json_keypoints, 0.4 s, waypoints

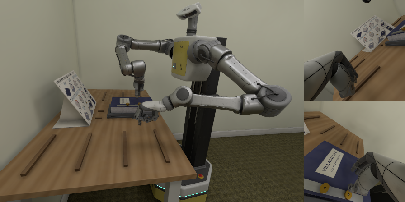R 407 -11 886, 1 0 -100, -32 -95 -1, 38, tips 14 24 134, 26 78 136, 7 78 135, -11 44 71. L 468 366 862, 35 -13 -93, -87 32 -38, 0, tips 22 -47 87, 19 -52 134, 6 -47 80, -11 -43 72. Base. Camera 619 976 1180, -29 -90 -31, -95 29 6
{"right": {"points": [406.8, -11.7, 1006.5, 416.6, 16.1, 886.6, 398.3, -38.5, 886.3], "thumb": [14.2, 23.9, 134.2], "index": [26.1, 77.7, 135.6], "middle": [6.5, 77.6, 135.4], "ring": [-10.8, 43.6, 71.1]}, "left": {"points": [425.8, 381.4, 973.5, 459.5, 369.0, 858.6, 476.9, 362.5, 866.1], "thumb": [22.5, -47.4, 86.7], "index": [18.7, -52.0, 134.3], "middle": [6.5, -47.0, 80.2], "ring": [-10.5, -43.1, 71.5]}, "base": [0.0, 0.0, 0.000]}

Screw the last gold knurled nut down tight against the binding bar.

{"right": {"points": [441.2, -125.4, 1026.7, 450.5, -98.0, 906.7, 432.1, -152.8, 906.7], "thumb": [14.1, 24.1, 134.1], "index": [26.4, 77.7, 135.6], "ring": [-10.6, 43.8, 70.8]}, "left": {"points": [426.4, 380.4, 974.1, 460.1, 368.2, 859.1, 477.5, 361.7, 866.6], "thumb": [22.1, -47.5, 86.2], "index": [18.6, -51.6, 134.5], "middle": [6.5, -46.4, 80.8]}, "base": [0.0, 0.1, 0.000]}
